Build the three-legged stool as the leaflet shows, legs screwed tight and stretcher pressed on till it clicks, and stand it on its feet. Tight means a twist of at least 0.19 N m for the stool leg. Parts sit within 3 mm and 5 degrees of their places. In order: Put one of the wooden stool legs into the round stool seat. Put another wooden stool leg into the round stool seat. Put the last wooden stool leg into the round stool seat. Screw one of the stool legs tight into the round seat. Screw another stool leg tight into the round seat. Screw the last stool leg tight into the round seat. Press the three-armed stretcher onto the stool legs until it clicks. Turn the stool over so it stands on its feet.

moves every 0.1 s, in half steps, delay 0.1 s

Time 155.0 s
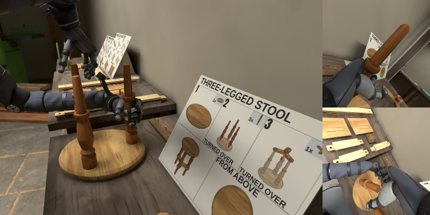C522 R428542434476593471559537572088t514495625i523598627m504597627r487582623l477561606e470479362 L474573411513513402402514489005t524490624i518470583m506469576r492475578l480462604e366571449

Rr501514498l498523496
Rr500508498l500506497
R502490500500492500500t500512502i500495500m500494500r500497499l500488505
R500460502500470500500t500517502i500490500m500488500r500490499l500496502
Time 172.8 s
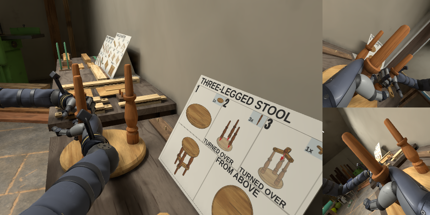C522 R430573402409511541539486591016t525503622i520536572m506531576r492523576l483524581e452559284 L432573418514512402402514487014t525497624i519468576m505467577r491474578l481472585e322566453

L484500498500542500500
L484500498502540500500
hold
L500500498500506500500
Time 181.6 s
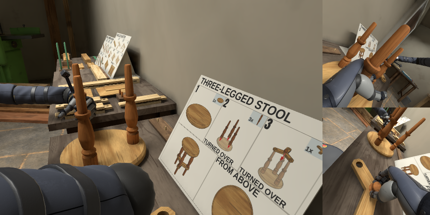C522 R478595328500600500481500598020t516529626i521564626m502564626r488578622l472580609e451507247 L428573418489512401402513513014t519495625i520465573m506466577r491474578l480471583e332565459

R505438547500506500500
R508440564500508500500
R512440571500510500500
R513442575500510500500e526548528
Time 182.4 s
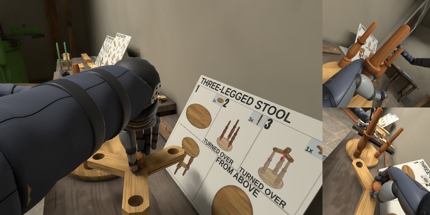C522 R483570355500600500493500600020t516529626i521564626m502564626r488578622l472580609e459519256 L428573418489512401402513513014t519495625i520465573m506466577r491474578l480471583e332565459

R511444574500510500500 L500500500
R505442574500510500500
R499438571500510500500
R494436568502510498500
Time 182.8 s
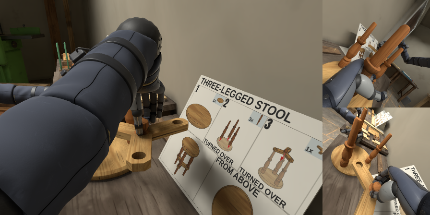C522 R485558372500600500501500600020t516529626i521564626m502564626r488578622l472580609e468528271 L428573418489512401402513513015t519495625i520465573m506466577r491474578l480471583e332565459

R486436567502508498500
R478434563500506500500
R473434561500508500500
R465434557500508500500
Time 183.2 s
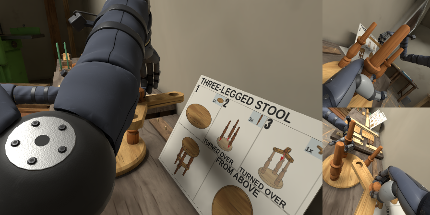C522 R482544386500600500507500600020t516529626i521564626m502564626r488578622l472580609e477529287 L428573418489512401402513513014t519495625i520465573m506466577r491474578l480471583e332565459

R459434556500506500500
R453438554500504500500
R448442551500504500500
R442446550502506500500
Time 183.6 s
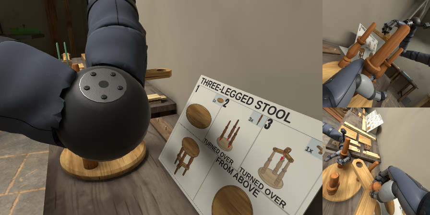C522 R472530398500600500512500599020t516529626i521564626m502564626r488578622l472580609e483524305 L428573418489512401402514513015t519495625i520465573m506466577r491474578l480471583e332565459

R438452551502506500500
R431462552500504500500
R431472552500504500500
R434484551500504500500
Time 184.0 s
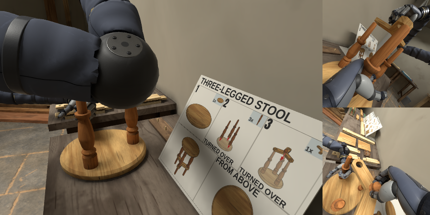C522 R459521410500600500516500599020t516529626i521564626m502564626r488578622l472580609e485518323 L428573418489512401402513513014t519495625i520465573m506466577r491474578l480471583e332565459

R440496546500504500500
R461510530
R484518514
R496514501
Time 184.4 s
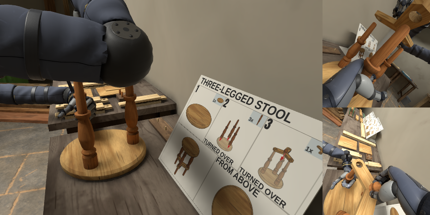C522 R448521418500600500518500598020t516529626i521564626m502564626r488578622l472580609e483515337 L428573418489512401402514513015t519495625i520465573m506466577r491474578l480471583e332565459

hold
hold
hold
R500508500502500500500
R500516500
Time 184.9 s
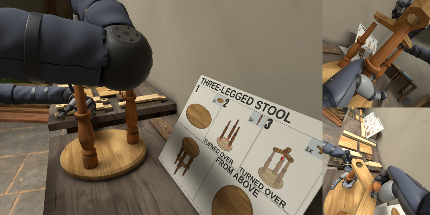C522 R448522418500600500518500598020t516529626i521564626m502564626r488578622l472580609e483516337 L428573418489512401402513513015t519495625i520465573m506466577r491474578l480471583e332565459

R500520498502500502500
R500522500
R498524500502500500500
R500524500
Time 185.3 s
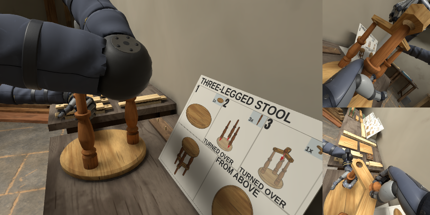C522 R448527418499600502518499598020t516529626i521564626m502564626r488578622l472580609e482520335 L428573418489512401402513513015t519495625i520465573m506466577r491474578l480471583e332565459

R500534498
R500544500
R500550500
R500550500
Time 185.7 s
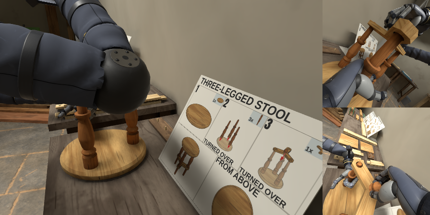C522 R448535418499600502518498598020t516529626i521564626m502564626r488578622l472580609e482525333 L428573418489512401402513513015t519495625i520465573m506466577r491474578l480471583e332565459

R500552498
R500550500
R500542500
R500530500
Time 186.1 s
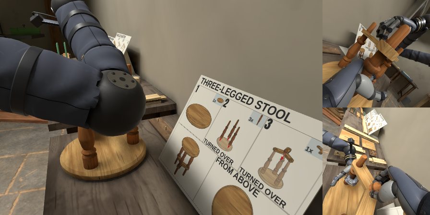C522 R448546418499600502518498598020t516529626i521564626m502564626r488578622l472580609e480531329 L428573418489512401402513513015t519495625i520465573m506466577r491474578l480471583e332565459

R500526500
R500522500
R500512498
hold
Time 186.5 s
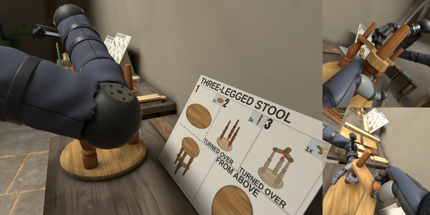C522 R448552418499600502518498598020t516529626i521564626m502564625r488578622l472580609e479535327 L428573418489512401402513513015t519495625i520465573m506466577r491474578l480471583e332565459

hold
R500510500e503498496
R502516500
R502520498t497508498m502498500
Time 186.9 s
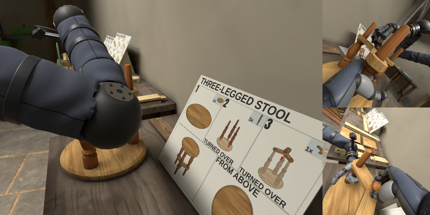C522 R448552418499600503518497598020t516529626i521564626m502564625r488578622l472580609e479534327 L428573418489512401402513513015t519495625i520465573m506466577r491474578l480471583e332565459

R502526498t497512496m504497500
R500530500t497517495m504495500
R500530498t497522493m504493499
Rt497527491m502490497
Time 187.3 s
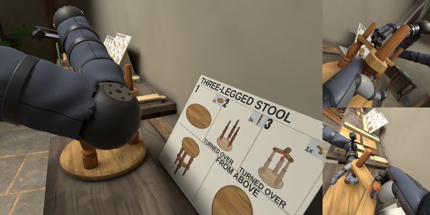C522 R448552418500600503519497598021t516528625i521564626m505565626r488578622l472580609e479534326 L428573418489512401402514513015t519495625i520465573m506466577r491474578l480471583e332565459

R500524500t497532489m500487496
R500512500
R500500500
R500494500
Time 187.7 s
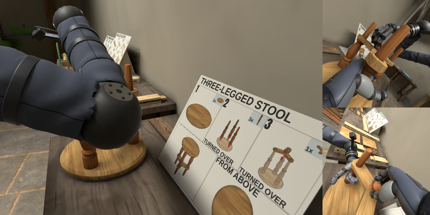C522 R448552418500600503519497598021t516529625i521564626m506566627r488578622l472580609e479534327 L428573418489512401402514513015t519495625i520465573m506466577r491474578l480471583e332565459

R500490500
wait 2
R502496500t495504499i499493499m500489497 L500500498
R502500500t498501500i500498500m500496499
Rt500499500i500501500m500501500r500501500l500501500
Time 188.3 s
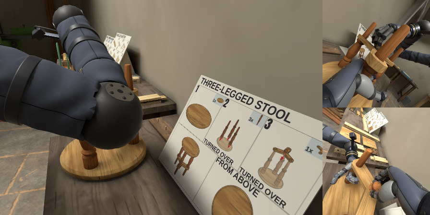C522 R448552418499600503519497598021t516530626i521566627m506567627r488578622l472580609e479534326 L428573418489512401402513513015t519496625i520465573m506466577r491474578l480471583e332565459

R500498498t500500499i500503500m500504500r500503500l500503500
R500490498t500499499i500504499m500505500r500504500l500504500
R502476500t500497500i500504500m500505500r500505500l500504500
R502454498t500490499i500510498m500510498r500511500l501508499
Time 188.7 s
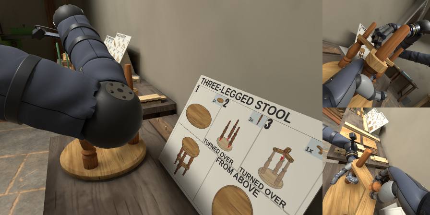C522 R448551418499600502518498598028t516526626i521568627m506569627r488581622l472582609e479534327 L428573418489512401402513513014t519495625i520465573m506466577r491474578l480471583e332565459

R505436493501502504500t499481498i500516498m499515498r500516500l500514497
R517430478507502521500i500515499r500515500l500513496
R534436465514504539500t500490499i500509500l500506498
R547462455519506547500t500497500m499502500r500501500l500502499 L502500498
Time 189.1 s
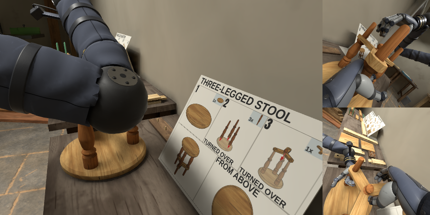C522 R449539416493600505519497598057t515511624i521583625m505583626r488596622l472595607e481529326 L428573418489512401402514513015t519496625i520465573m506466577r491474578l480471583e332565459

R552492453521506550500r500496500l500498501
R550522453522504552500r500494500l500497502
R546542450522506552500t500501500i500499500r500493500l500495502
R538560449521506550500r500493500l500494502
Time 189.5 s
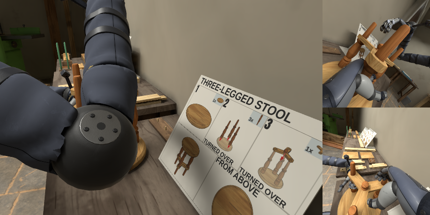C522 R458535407458589521525489596063t515508624i521586625m504585626r488595622l472596607e478537305 L428573418489512401402513513014t519495625i520465573m506466577r491474578l480471583e332565459

R528570450521506550500r500493500l500495501
R515578452521506550500r500495500l499500500
R505582454521506550500
R494582457520506552500l499503499
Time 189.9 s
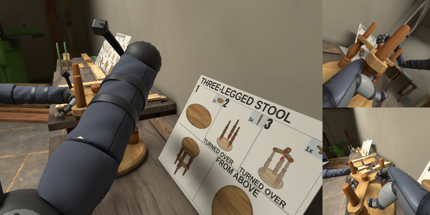C522 R463549397431563536535485593062t515508624i521585625m504585626r488587622l473586610e463549286 L428573418489512401402513513015t519496625i520465573m506466577r491474578l480471583e332565459

R488580462520506552500
R483574467521506550500l499503499
R482566475519504545500l500503499
R488540486512502528500
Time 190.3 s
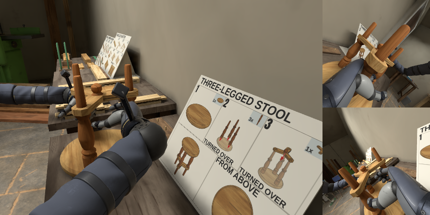C522 R460564389416526547545485588061t515509624i521585625m504585626r488586622l473586610e445562279 L428573418489512401402513513014t519495625i520465573m506466577r491474578l480471583e332565459

R495514495504500511500
R500502500l499503499
hold
R495500503
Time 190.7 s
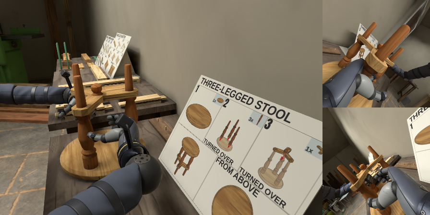C522 R458569387414512550548486587061t515509624i521585625m504585626r488586622l473587610e439566280 L428573418489512401402513513015t519496625i520465573m506466577r491474578l480471583e332565459

R473504516
R447508530
R430510538 L500500500
R425510541
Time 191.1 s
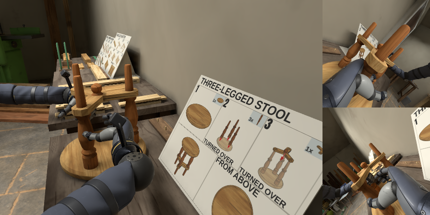C522 R452570391414512549548486587061t515509624i521585625m504585626r488586622l473586610e437567281 L428573418489512401402513513014t519495625i520465573m506466577r491474578l480471583e332565459

R425510543
R427510540e480512511
R443508530e487508508
R462506521e489506508
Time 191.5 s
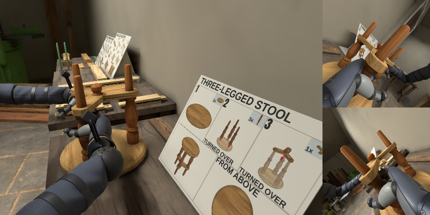C522 R436572400414512549548486587061t515509624i521585625m504585626r488586622l473586610e432571284 L428573418489512401402514513015t519496625i520465573m506466577r491474578l480471583e332565459

R482502511e493504505
Re498502502
hold
hold
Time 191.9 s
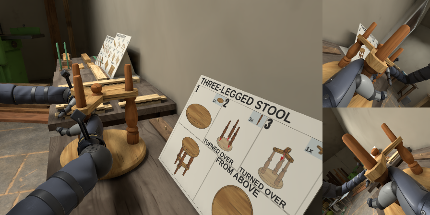C522 R431573403414512549548486587061t515509624i521585625m504585626r488586622l473586610e430572285 L428573418489512401402513513014t519495625i520465573m506466577r491474578l480471583e332565459

Rt500493500i500493500m500492500r500493500l497506498
Ri500487501m499487501r499485501l494495502
Ri501481498m500482496r498480497l498480503
Ri501479496m500480494r499480495l499480503
Ri501480494m501481492r501481494l503481501
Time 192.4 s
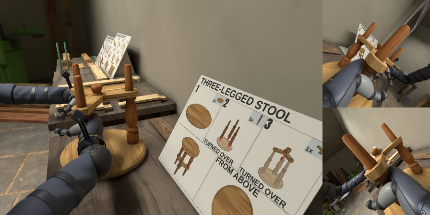C522 R431573403414512549548486587052t515502624i522569625m504570624r486569621l469574613e430572285 L428573418489512401402513513015t519495625i520465573m506466577r491474578l480471583e332565459

Ri499481493m501482491r502482492l506482498
Ri498482491m501483489r503483491l507483497
Ri498483489m501485488r502484489l506485496
Ri498484488m500486487r502486488l505489496
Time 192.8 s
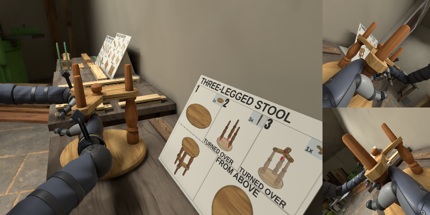C522 R431573403414512549548486587029t515502624i521545616m505547612r489547611l476552611e430572285 L428573418489512401402513513014t519495625i520465573m506466577r491474578l480471583e332565459

Ri499489489m500488486r501487487l504489495
Ri499493491m500489485r502488486l505489494
Ri499497493m500491485r502490486l504490494
Ri499498494m500494487r502491485l504493495
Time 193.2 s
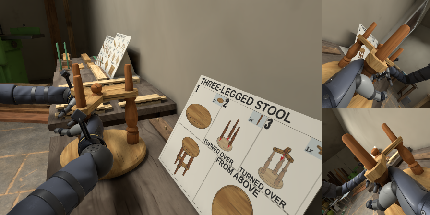C522 R431573403414512549547486587015t515501624i519531602m505532594r491531595l479539606e430572286 L428573418489512401402513513015t519495625i520465573m506466577r491474578l480471583e332565459

Rt499502500i500499494m500498490r501495487
Rt504504501i500499494m500500492r500498490
Rt505505501i500499494m500502494r500500492
Rt505504501i500499494m500502494r500500492 L500498498
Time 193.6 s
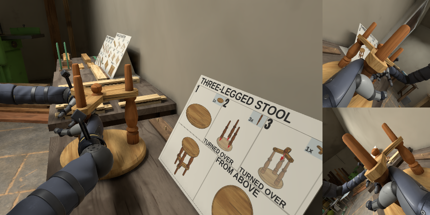C522 R431573403414512549547485587012t517502624i519530594m505528581r492525581l481536603e430572286 L428573418489512401402513513014t519495625i520465573m506466577r491474578l480471583e332565459

R500492498 L500492498
R500484498t506502500i500500494m501502494r500500492 L500482498e500490512
R500470498t508501500i500501495m501502494 L500468498
R500456498496500501500t507499500i500501495m501502493 L498456498502500500500
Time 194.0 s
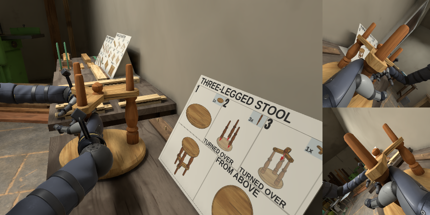C522 R431571403414511549548486587010t523504625i519529587m506530577r492525579l480535603e430572285 L428571418488511401402513513015t519495625i520465573m506466577r491474578l480471583e332565460

R500444498490500511500t501498500i500501495m500502493l504498498 L498440500498500512500t498500500
R503434496487500522500t494499500i500501494l504499499 L500434498494502525500t494501500
R507436493483500530500t488500500i500502494 L505438495493502531500t492501500
R509442491483500532500 L509444493493500531500l502500498
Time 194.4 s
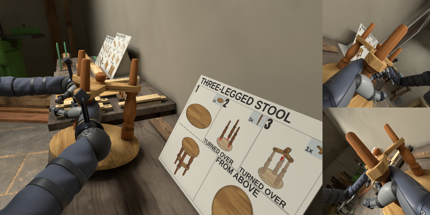C522 R432558403413500549549498587013t524502625i519531581m506531576r492525579l480535603e434569283 L429559417487503401401499513015t516495625i520464573m506466577r491474578l480471583e331561464

R512446490483500530500 L509448491491500531500
R512448488483500530500t508500500i501502495 L512448490491500531500t500499500
R516450486483500532500t514500500 L514450486493500531500
R519454483485498532500t516500499i501502495 L517454484493502533500
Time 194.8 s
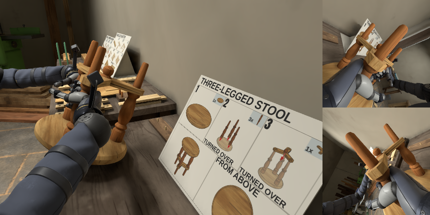C522 R435546401415483550547520586016t520501625i519533575m506531576r492525579l480536604e440565280 L432548416488489401404475515016t512497625i520464573m506466577r491474578l480471582e333555470

R521462481485498532500t507501500i500503495 L521462483491502533500
R525468482483498532500t494501501 L523468481491500533500
R527476480483498532500t487500501i499503496 L525476480493500533500
R526482478483498532500 L526482478493502533500t499500500
